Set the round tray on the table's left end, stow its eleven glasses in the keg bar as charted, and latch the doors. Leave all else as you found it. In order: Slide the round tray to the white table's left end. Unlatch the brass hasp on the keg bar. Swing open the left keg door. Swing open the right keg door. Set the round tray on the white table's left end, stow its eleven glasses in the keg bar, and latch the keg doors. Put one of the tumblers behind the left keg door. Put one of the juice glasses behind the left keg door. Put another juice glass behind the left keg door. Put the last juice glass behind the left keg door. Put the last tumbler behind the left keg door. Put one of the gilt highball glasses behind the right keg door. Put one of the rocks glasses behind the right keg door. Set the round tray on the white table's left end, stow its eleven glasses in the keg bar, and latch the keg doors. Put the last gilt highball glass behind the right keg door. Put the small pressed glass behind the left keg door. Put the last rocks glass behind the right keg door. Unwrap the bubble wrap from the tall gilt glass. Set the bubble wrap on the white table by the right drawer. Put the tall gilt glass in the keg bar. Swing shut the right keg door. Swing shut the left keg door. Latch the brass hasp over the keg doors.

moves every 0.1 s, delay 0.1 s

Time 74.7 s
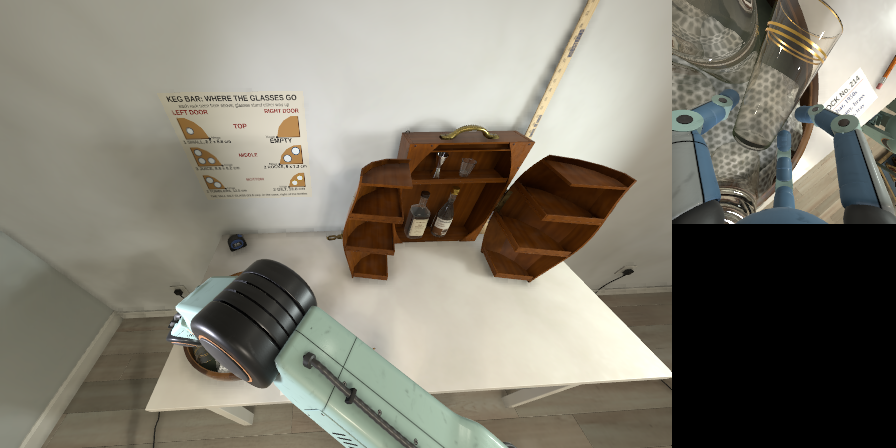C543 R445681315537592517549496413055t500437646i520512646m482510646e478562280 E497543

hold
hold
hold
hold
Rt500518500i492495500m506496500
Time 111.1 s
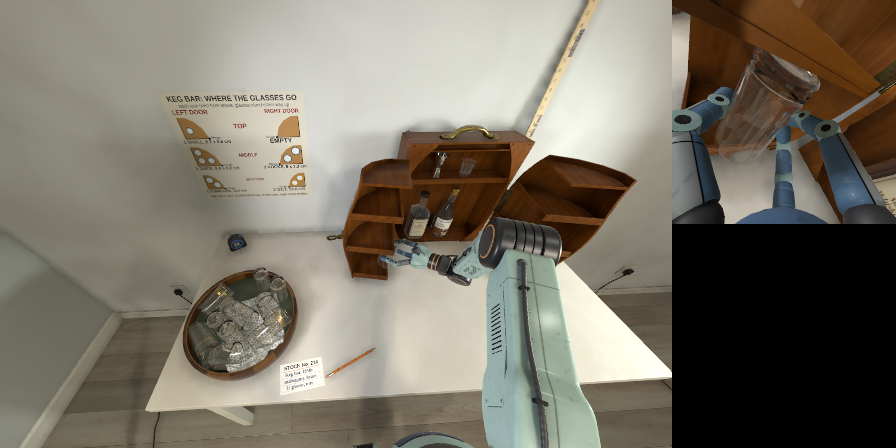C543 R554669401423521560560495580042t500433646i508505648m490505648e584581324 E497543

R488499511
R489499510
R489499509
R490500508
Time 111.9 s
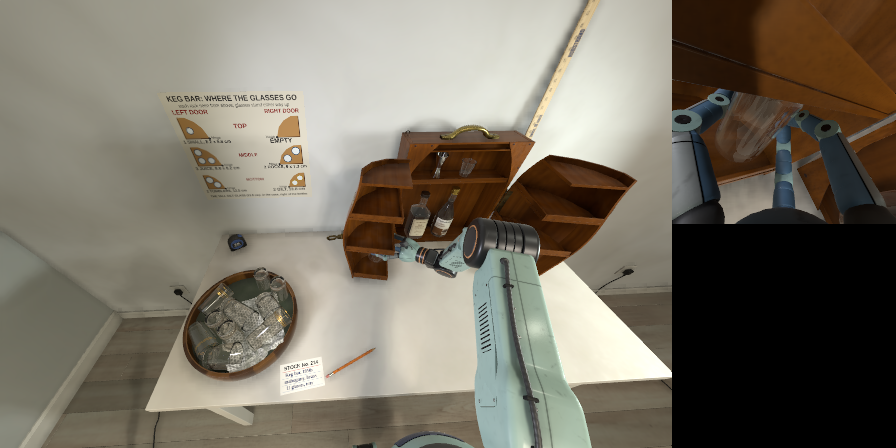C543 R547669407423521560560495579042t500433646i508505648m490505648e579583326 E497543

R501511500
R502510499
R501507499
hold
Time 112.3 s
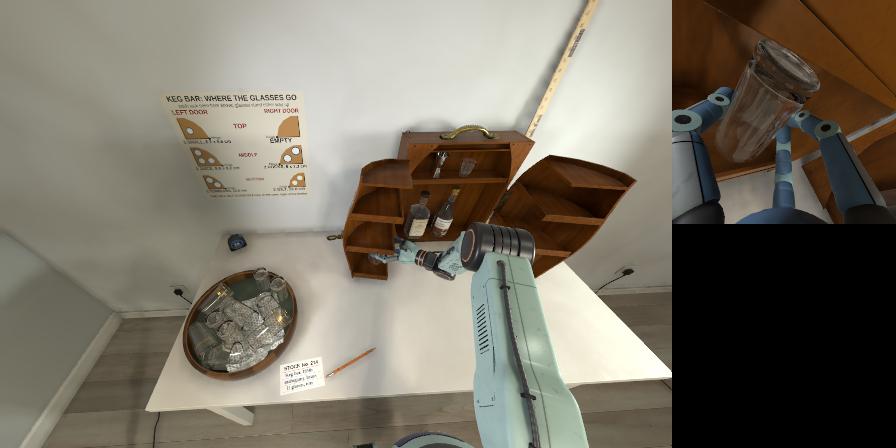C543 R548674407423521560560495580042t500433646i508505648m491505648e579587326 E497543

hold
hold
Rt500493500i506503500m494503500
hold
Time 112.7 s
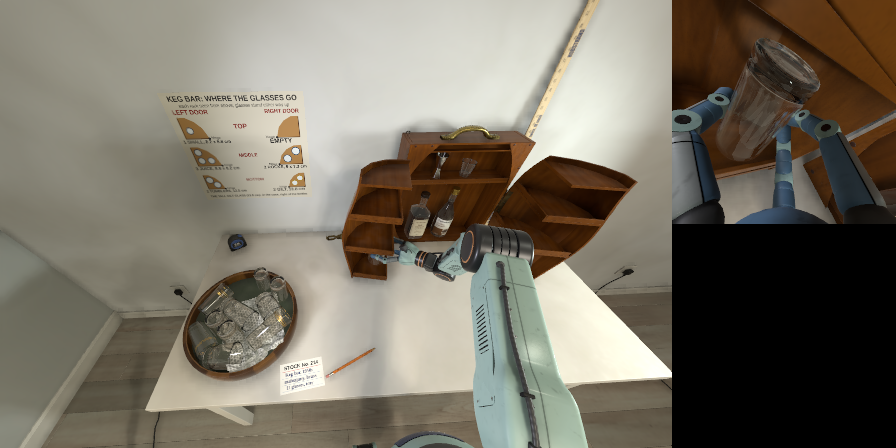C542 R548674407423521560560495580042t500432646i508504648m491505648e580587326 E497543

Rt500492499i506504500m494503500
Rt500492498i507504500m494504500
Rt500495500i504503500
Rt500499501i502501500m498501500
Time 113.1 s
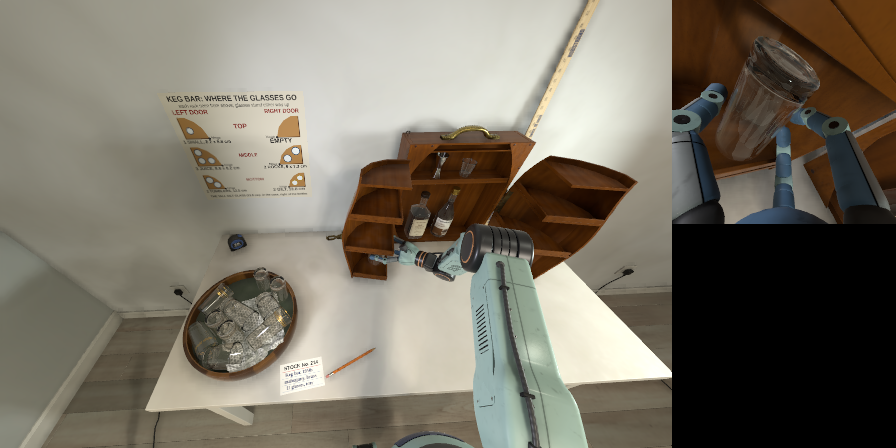C542 R548674407423521560560495579060t500422645i515509647m484509648e579587326 E497543

Rt500502501m500500499
Ri500500499
Rt500502500
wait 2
R508500496
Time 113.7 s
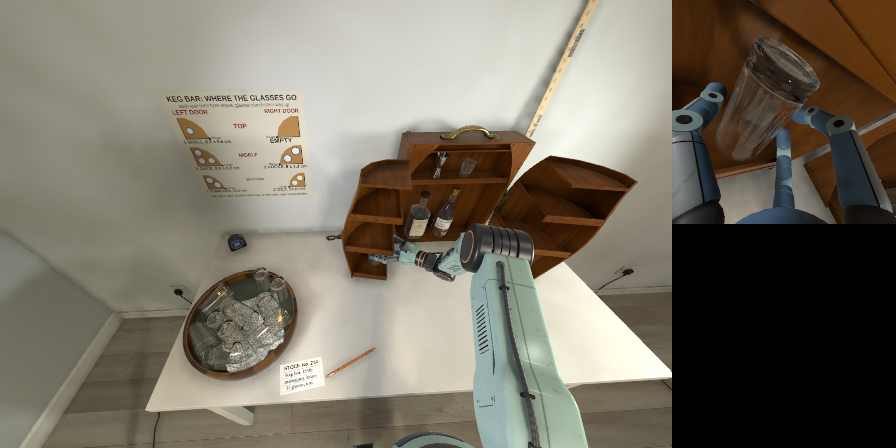C542 R548674407423521560560495579060t500424646i516509646m483509647e579587326 E497543

R517500491
R525500484
R530501478
R533502473498501501500
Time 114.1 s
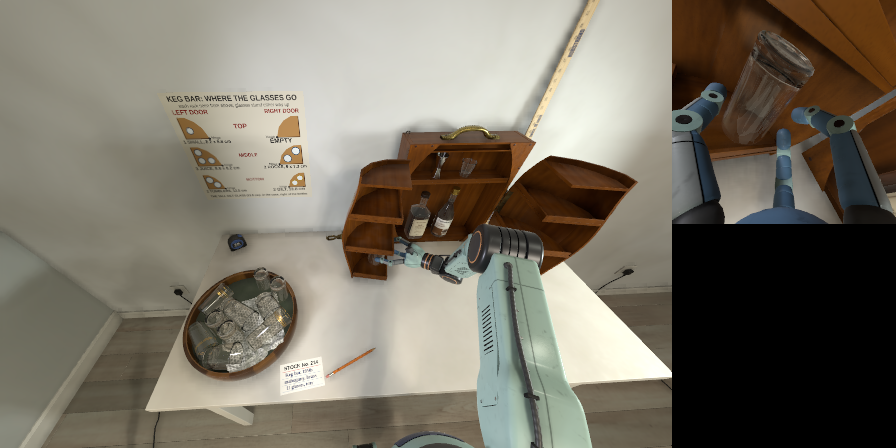C543 R556674402423521560561495579060t500424646i516509646m483509647e586586324 E497543

R532503469495504502500
R523504464489509505500
R513506462483513507500
R500507462480516509500
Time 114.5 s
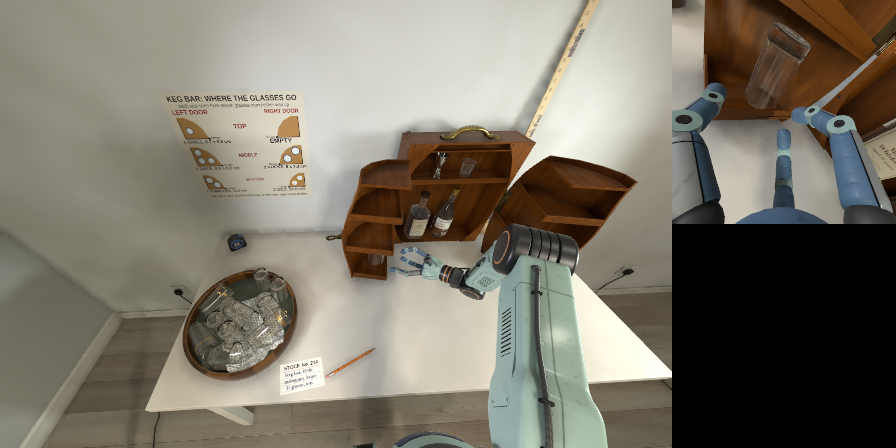C543 R567676388428525565568508573060t500424646i516509646m483509647e593579319 E497543

R489507464478519510500
R478506468477521511500
R470505474478521510500
R463504480479521509500
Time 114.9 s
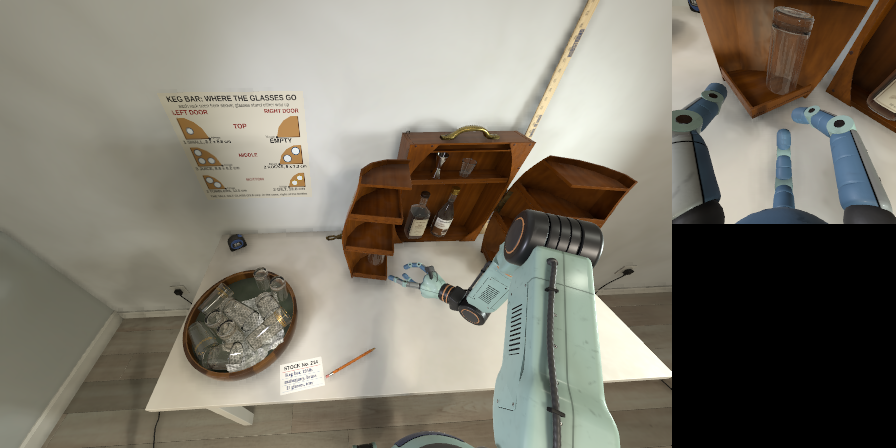C542 R562678374444537574582538543060t500424646i516509646m483509647e586568319 E497543

R459504485481522507500
R457503490484521505500
R457501493487521503500
R458499494490520501500
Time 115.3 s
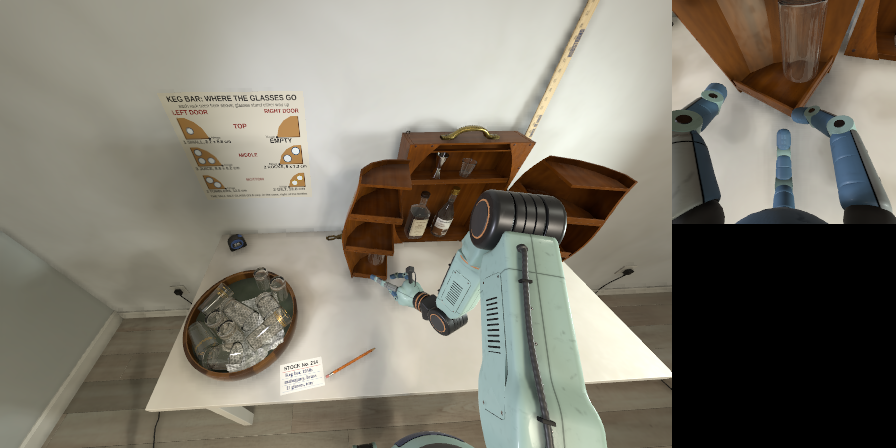C543 R545680368464553577585553504060t500424646i516509646m483509647e562560321 E497543

R458496495493519500500
R459493495496519501500
R459491495498518501500
R458488494499518502500
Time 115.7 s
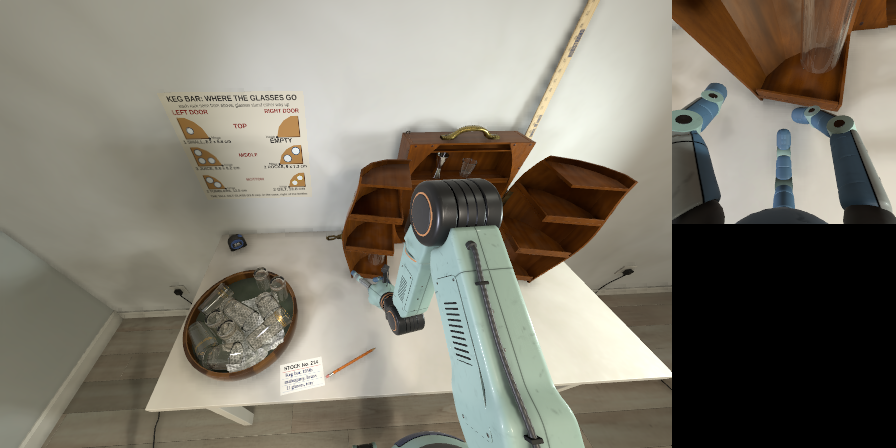C543 R528679365485560579581553475060t500424646i516509646m483509647e535554317 E497543

R456485492499519503500
R455484489500519505500
R453484487500519507500
R451485485500520510500
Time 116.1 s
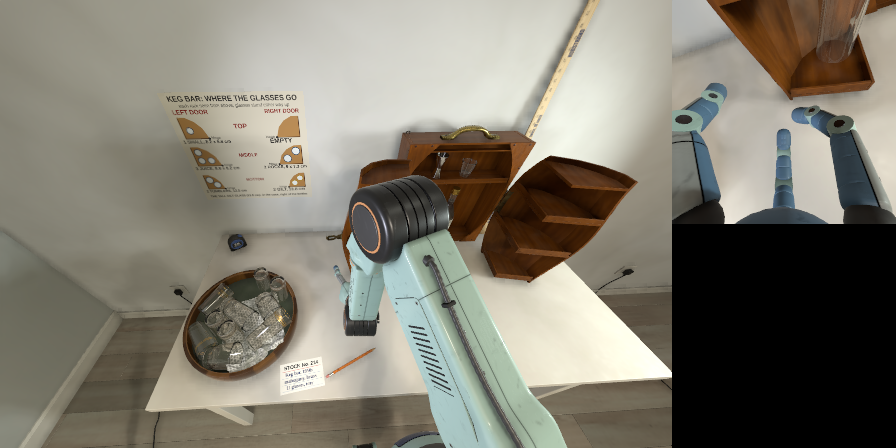C542 R509672361503560580568558454060t500424646i516509646m483509647e513548304 E497543

R449485483499520512500
R450488482498519514500
R449489482497518517500
R448490482495518519500
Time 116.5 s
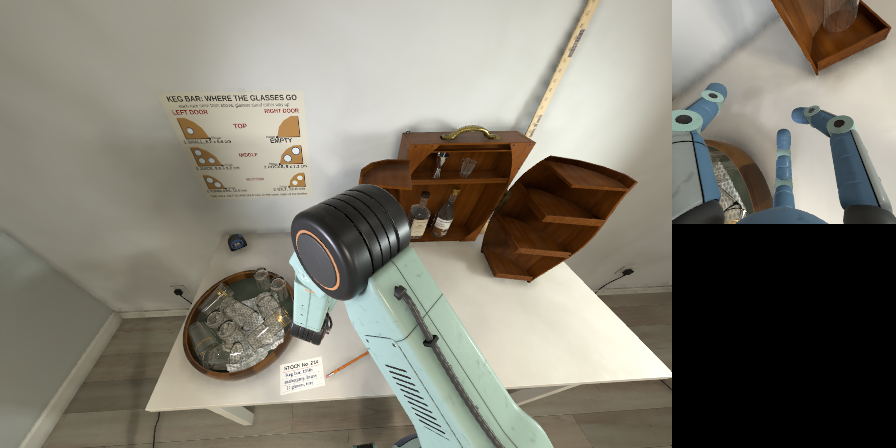C542 R487666354513563576539567437060t500424646i516509646m483509647e500544291 E497543

R449491483494518520500
R447493483494518522500
R448494484494518522500
R448494484493519523500
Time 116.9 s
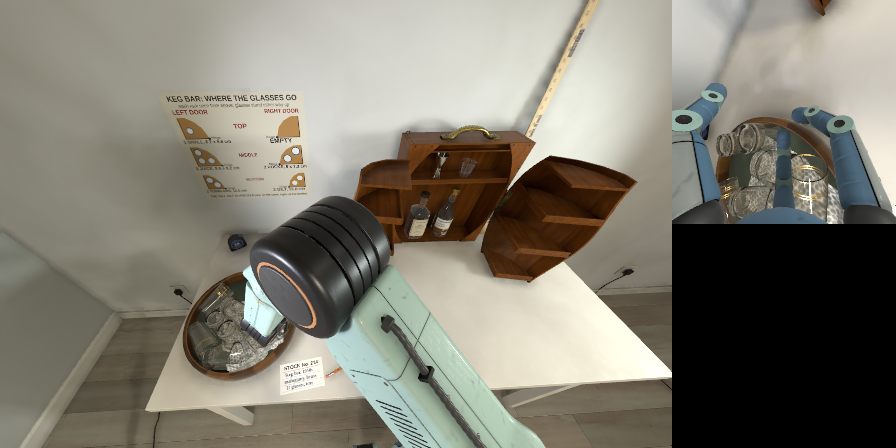C542 R464663346512573567499568427060t500424646i516509646m483509647e495542283 E497543

R449494483492519523500
R449495482491519524500
R449496482491519524500
R450495481491519523500
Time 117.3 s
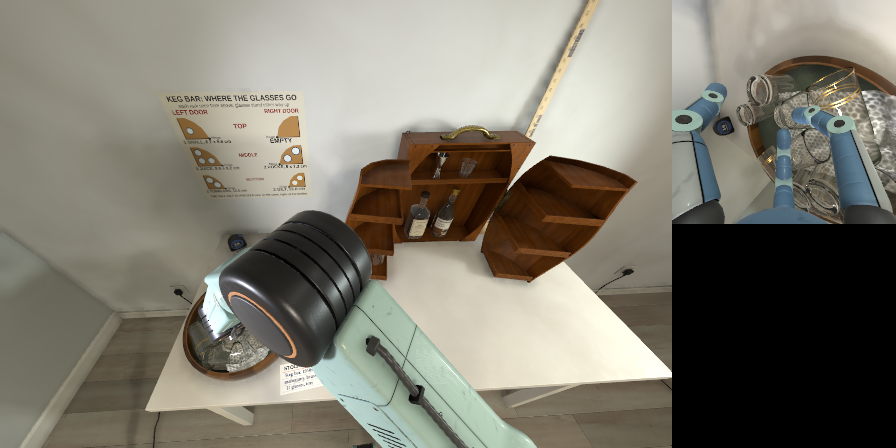C542 R441661338502583556456551426060t500424646i516509646m483509647e490544279 E497543

R450495479490519522500
R451494477489519522500
R451494476489519522500
R453492475488519520500
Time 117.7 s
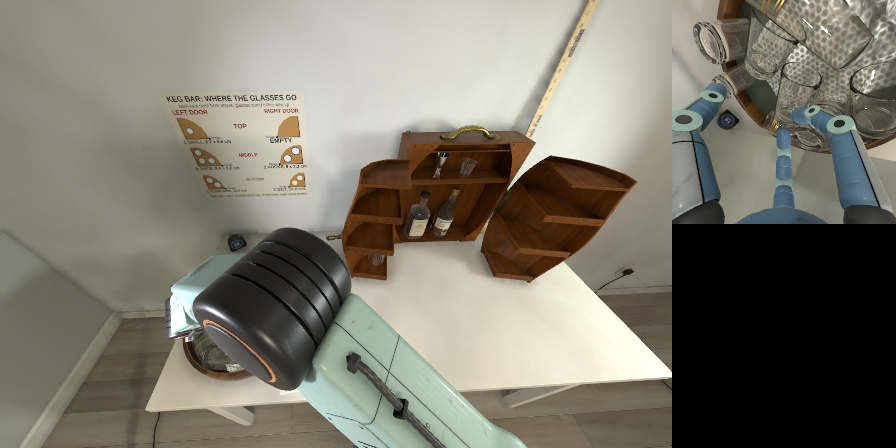C543 R419659328488589544423520439060t500424646i516509646m483509647e486546275 E497543

R456492476488517518500
R473495485492510512500
R492499495
R500500500
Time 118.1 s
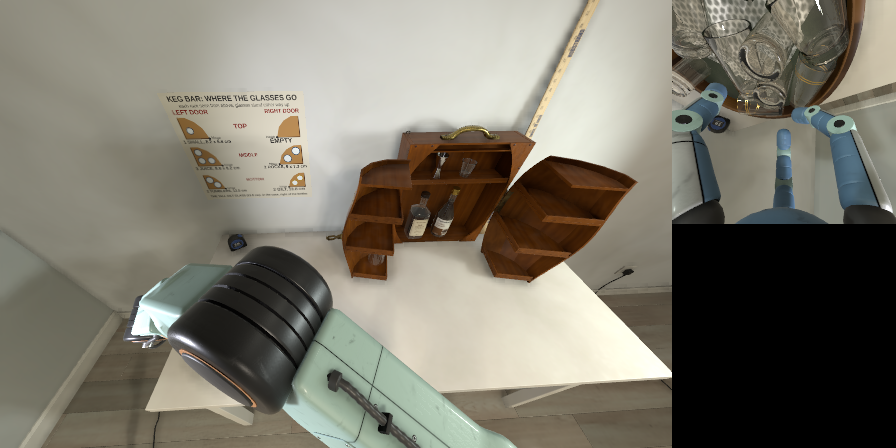C542 R404656320478591536411495455060t500424646i516509646m483509647e484548273 E497543

hold
hold
hold
Rt500507501i498499500m502499500
hold
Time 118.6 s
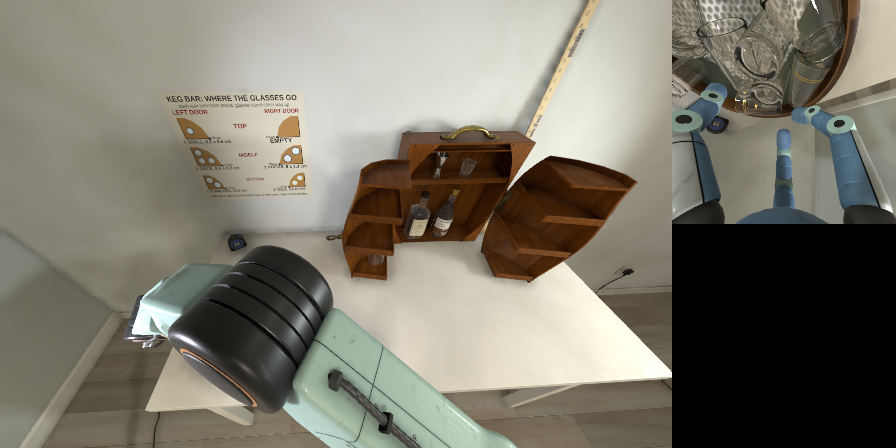C542 R404657320477591536411495455060t500424646i516509646m483509647e484548273 E497543

hold
Rt500502500
hold
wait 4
R497511505
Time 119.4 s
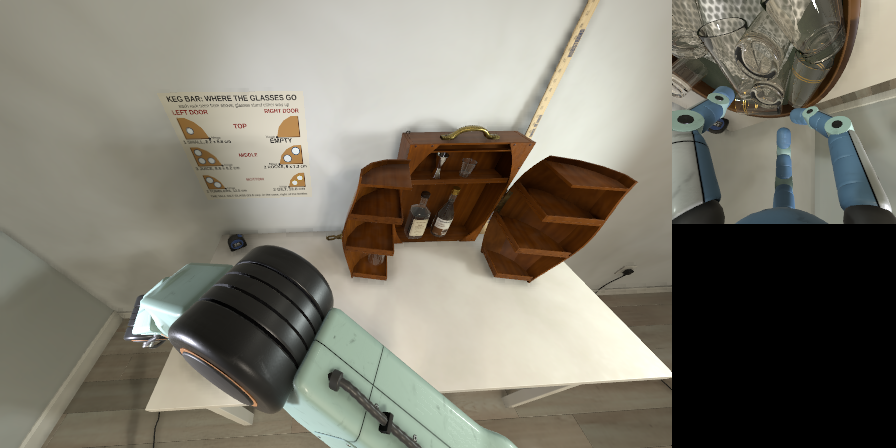C542 R404657320477591536411495455052t500431647i515508646m485508647e484548273 E497543

R494522509
R494527510
R494524510
R495521509
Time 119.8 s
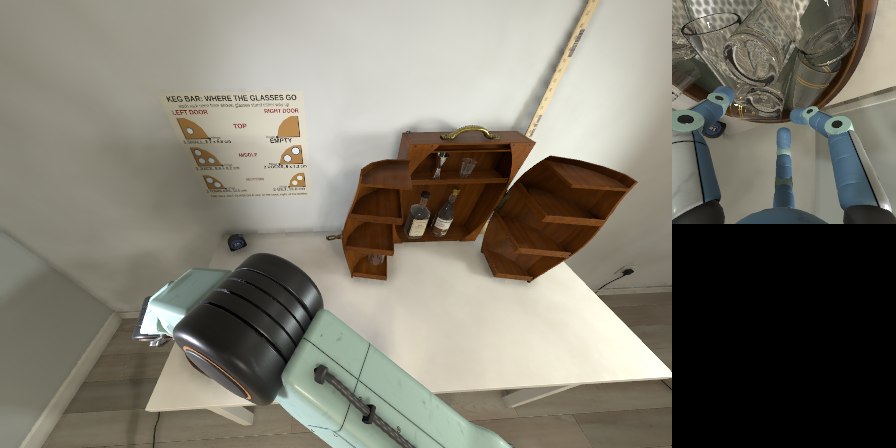C543 R402665324477591535411495455052t500431647i515508646m485508647e479556276 E497543

R496518507
R497514505
R497510504
R498506502
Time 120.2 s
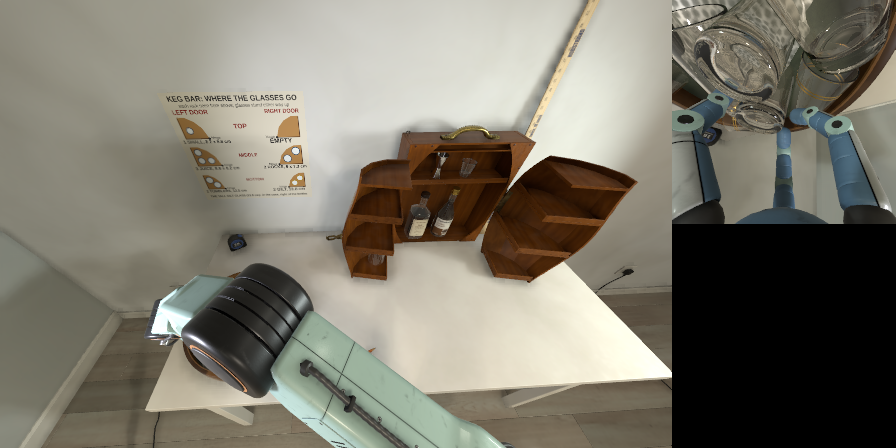C543 R400672327477591535411495455052t500431647i515508646m485508647e477562278 E497543

hold
hold
Rt500499500
Rt500514500i494497500m506497500
Rt500517500
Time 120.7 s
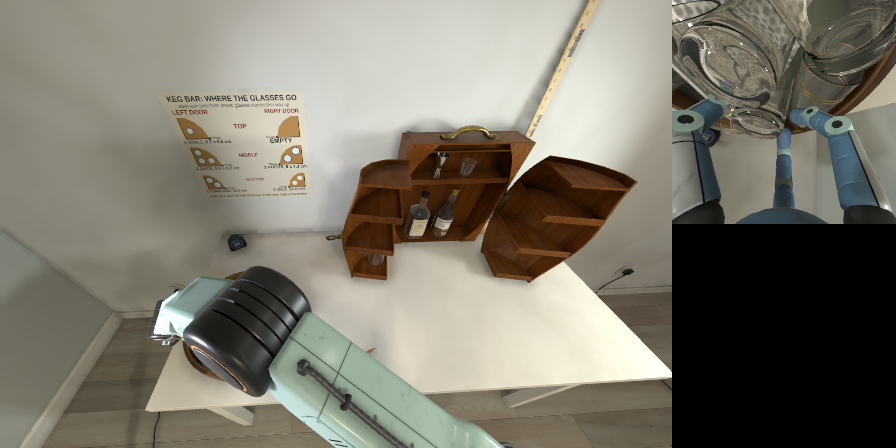C542 R400673327477591536411495455052t500431647i514508646m485508647e477563278 E497543

Rt500516500i494497500m506497500
Rt500518498i494496499m506496499
Rt500522498i495495500m506494499
Rt500523498i495492499m506492498
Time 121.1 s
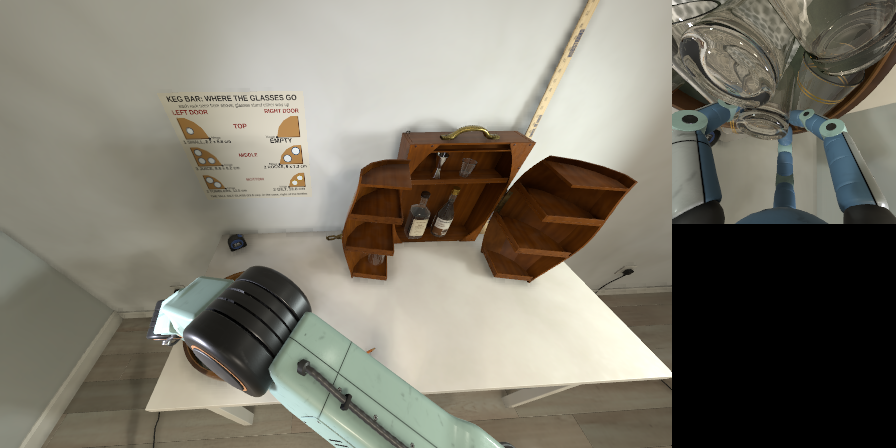C542 R400673327477591536411495455040t500445647i511509649m489509649e477562278 E497543

Rt500523497i495488497m506489497
R500501500t500523496i494486495
Rm507488495
hold
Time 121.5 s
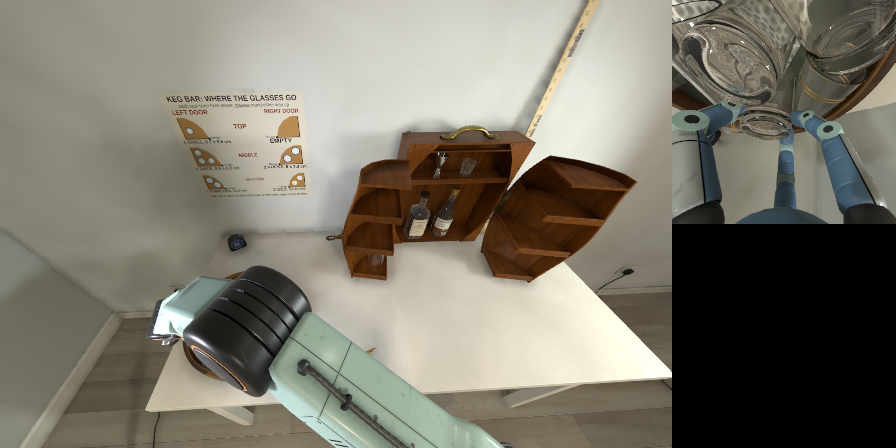C542 R400673327477591536411495455039t500448646i510511650m488511651e477562278 E497543

hold
R499485504
R499468508
R499457511
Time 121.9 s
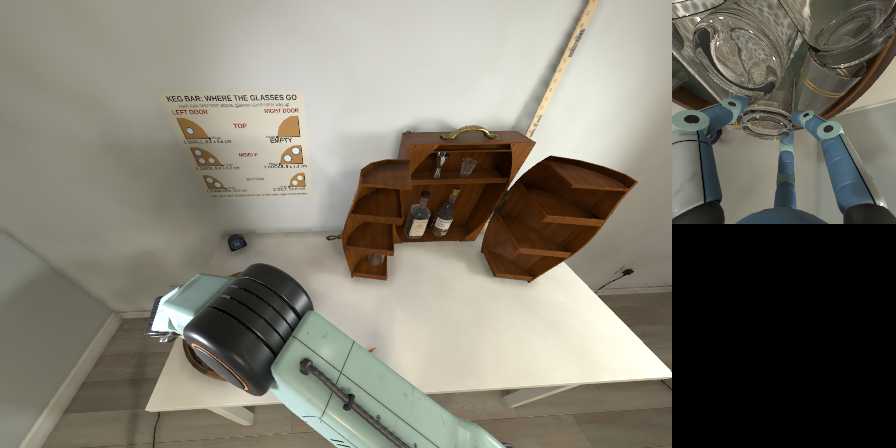C543 R400667329477591535411495455039t500448646i510511650m488511651e479559278 E497543

R501455511501500500500
R503459510502497498500
R506466510504493495500
R512480511506486491500
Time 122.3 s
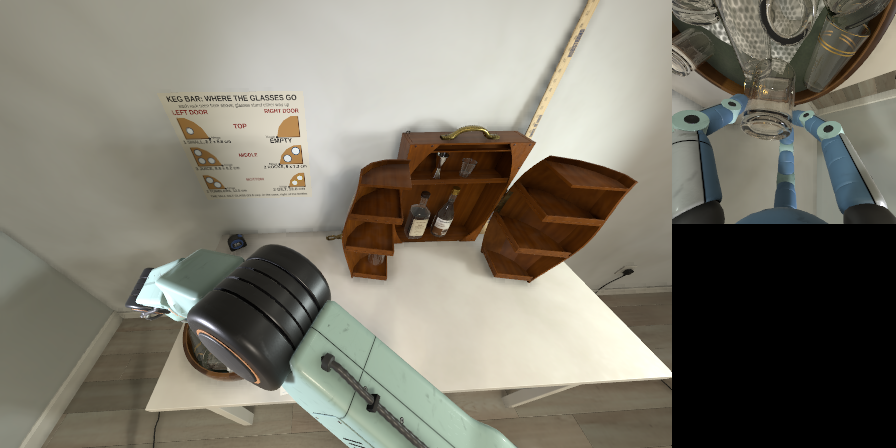C542 R401650333478590537413499450039t500448646i510511650m488511651e484551278 E497543

R517493512509480488500
R521501512511477486500
R522505511511475484500
R522506511510474483500
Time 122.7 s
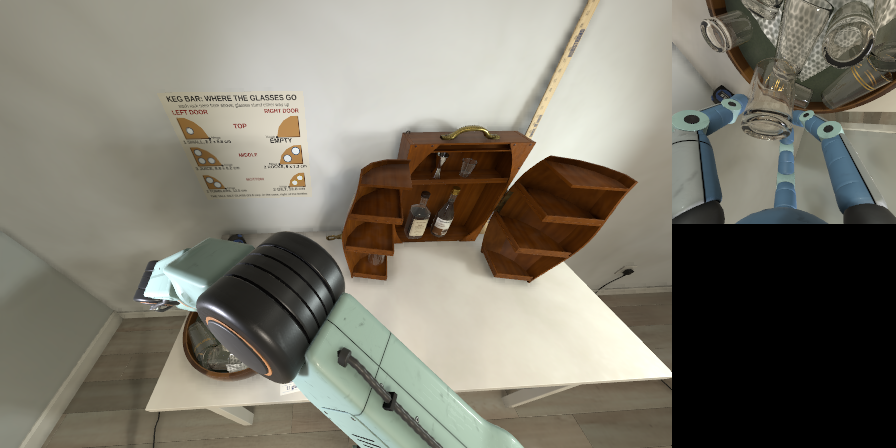C543 R410649338483588544437524426039t500448646i510511650m488511651e487548279 E497543

R522506511510475483500
R523505511510474482500
R523504511510474482500
R523503511509475482500
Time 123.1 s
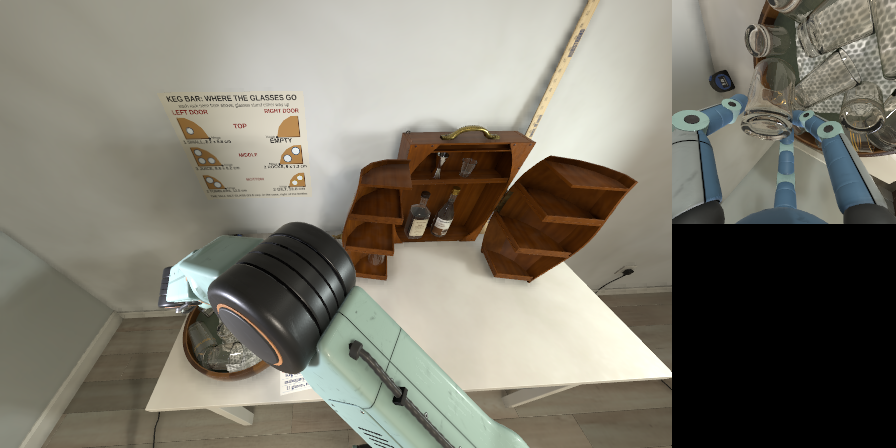C543 R420651344487585550479547415039t500448646i510511650m488511651e489546280 E497543

R523503511509475482500
R523503511509475482500
R523502511508475482500
R523502512508475481500
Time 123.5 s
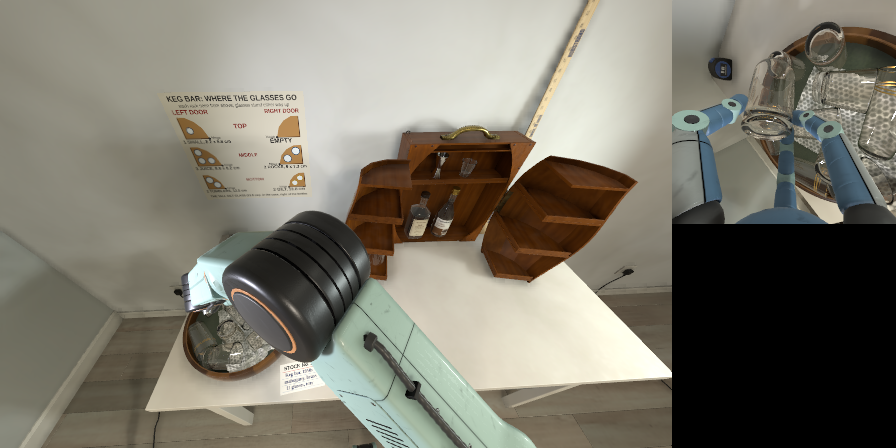C543 R430652349489582557525557422039t500448646i510511650m488511651e493543281 E497543

R524502512508475480500
R524501511508475480500
R524500512507475481500
R524500512507475481500
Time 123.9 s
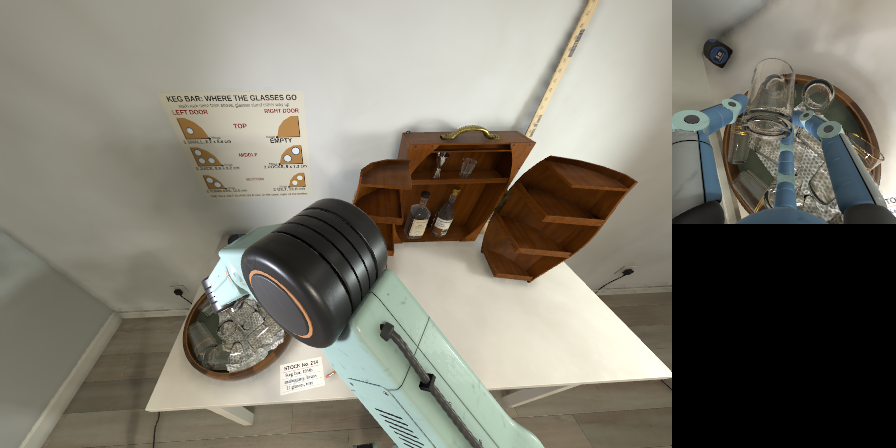C542 R440653354490578562567551446039t500448646i510511650m488511651e497541284 E497543

R525501511507476481500
R524501510507475480500
R524500510506475480500
R525500509506475480500
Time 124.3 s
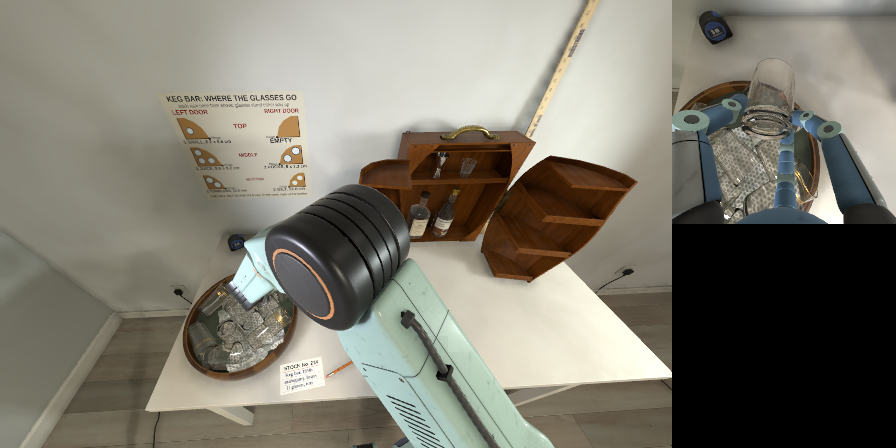C543 R450653359488575565594530482039t500448646i510511650m488511651e502538286 E497543

R526501508506476481500
R526501508506475480500
R525501506505475480500
R525501505505475481500
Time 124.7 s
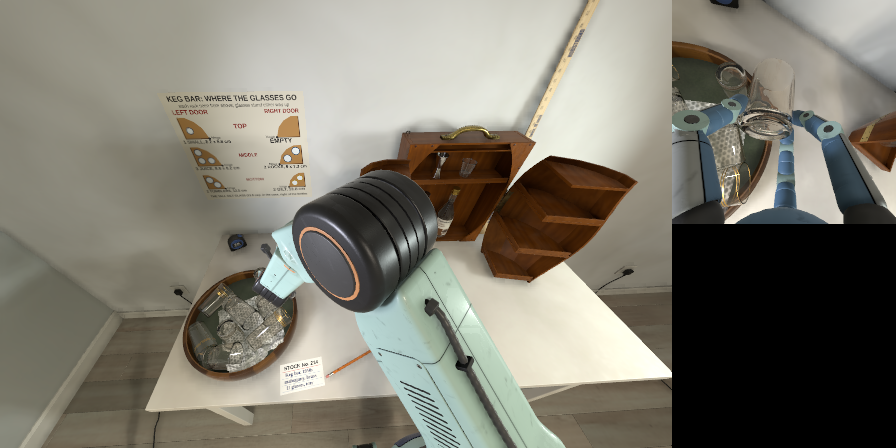C543 R461654362486573566598501520039t500448646i510511650m488511651e508536288 E497543

R525501505505475481500
R525502503504475481500
R525503502504475480500
R525503501505475481500
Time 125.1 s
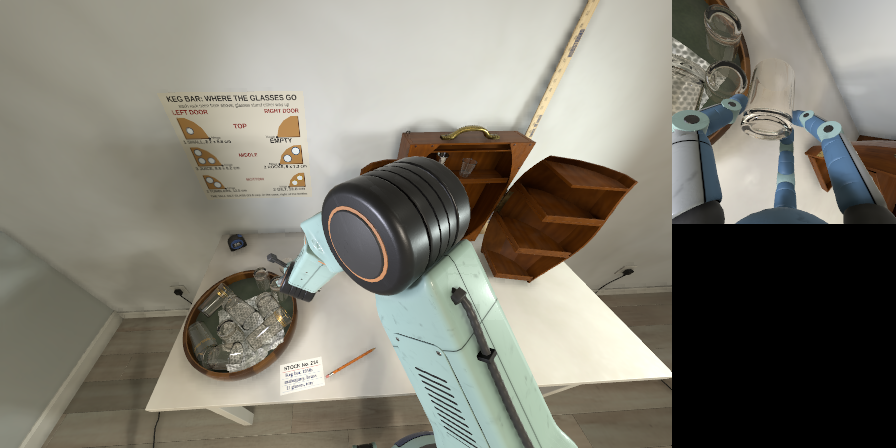C543 R472655363482574565579472554039t500448646i510511650m488511651e514534291 E497543

R526503499504474481500
R526503498504474481500
R525503498504474482500
R525504497504474482500
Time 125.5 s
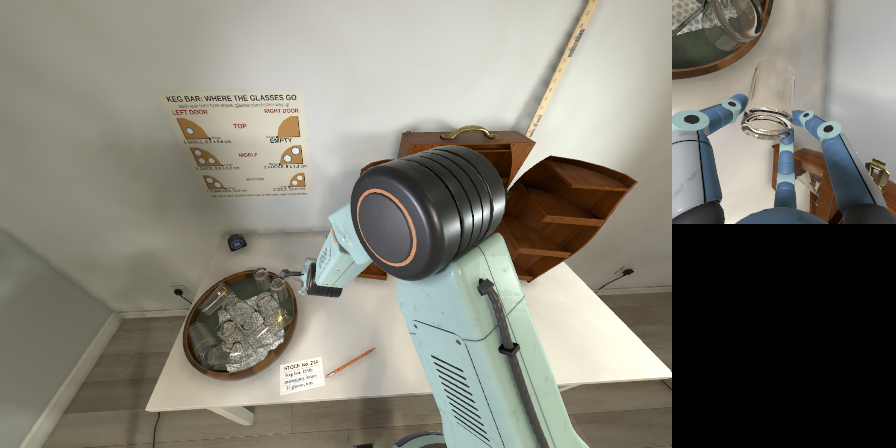C543 R483656363477575562541450576039t500448646i510511650m488511651e521532292 E497543

R526505496504474482500
R526504495504474482500
R526504494504473482500
R525504494504473482500
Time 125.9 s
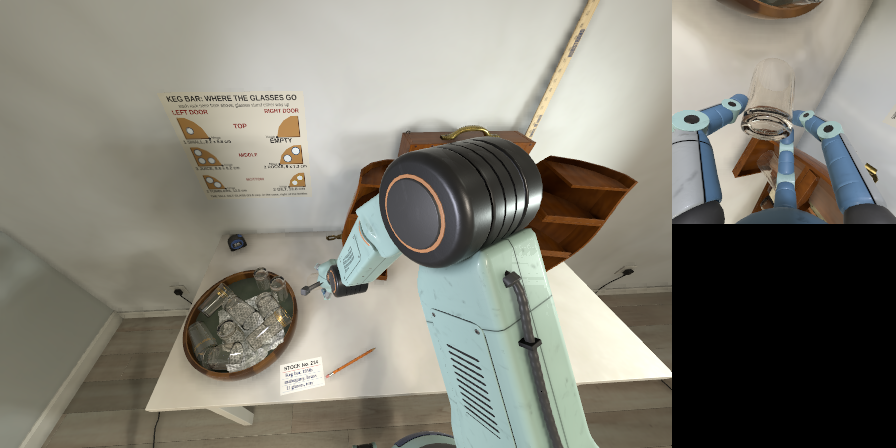C543 R494658360474578557494440580039t500448646i510511650m488511651e528530294 E497543

R526505494504473482500
R526505494504472483500
R526504494504472483500
R527504494504472483500
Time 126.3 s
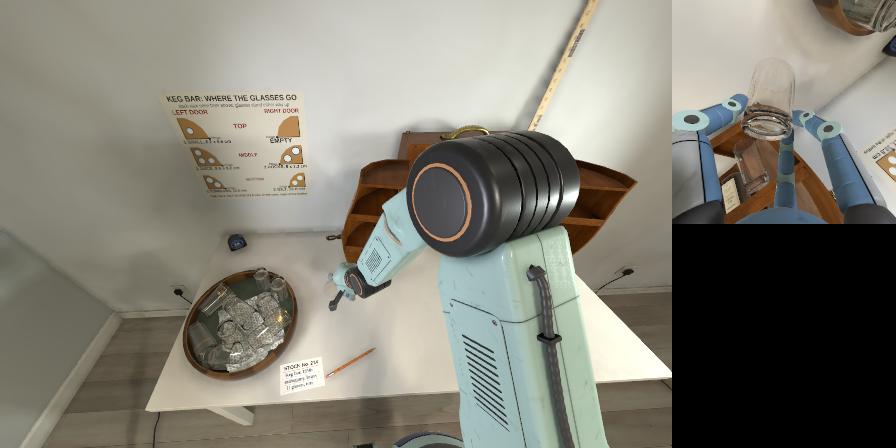C543 R505660357473582551448443563039t500448646i511511650m488511651e535529295 E497543

R527504494504473484500
R526505494504473485500
R527505494505471485500
R527504494505472485500
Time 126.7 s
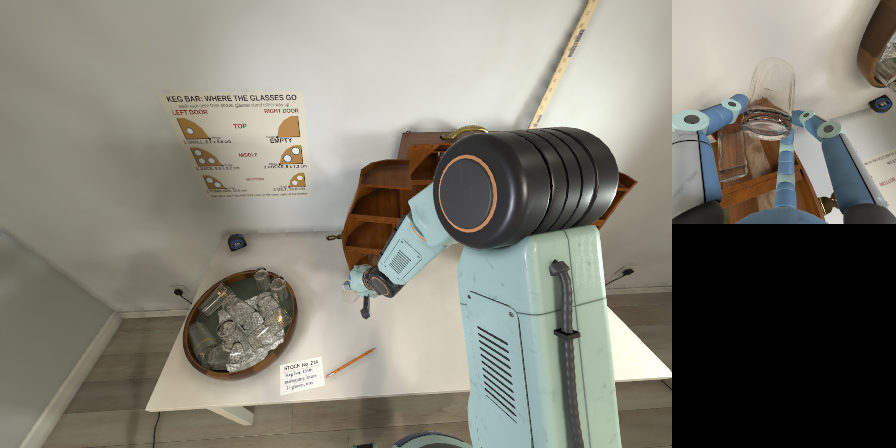C543 R517663355472585545415456530039t500448646i511511650m488511651e542529296 E497543

R527504494504472485500
R528504494504471485500
R528504494505471486500
R528504494505472486500
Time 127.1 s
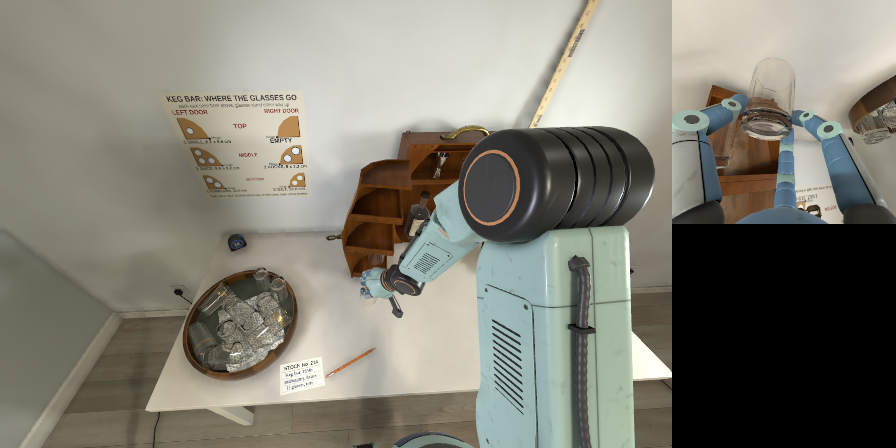C543 R529665352472588539404475487039t500448646i511511650m488511651e548528297 E497543

R528505493504472487500
R525508494503475489500
R521511494503480491500
R514516496502487494500
